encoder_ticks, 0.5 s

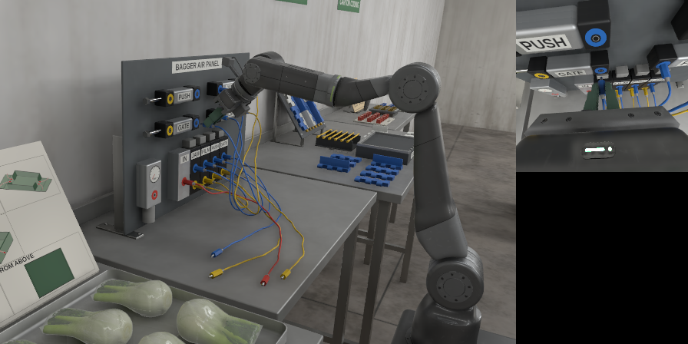R joints -3 27 56 -3 53 4, 733 -38 266, 71 -1 -71, 0 -100 0, 12. Torso joints 295. Base. Camera 52 1123 538, 40 -87 -29, -90 -43 6
2012,2351,2682,2012,2647,2096,12,295,0,0,2048

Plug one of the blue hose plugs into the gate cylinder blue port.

2012,2385,2636,2008,2656,2105,0,295,0,0,2048
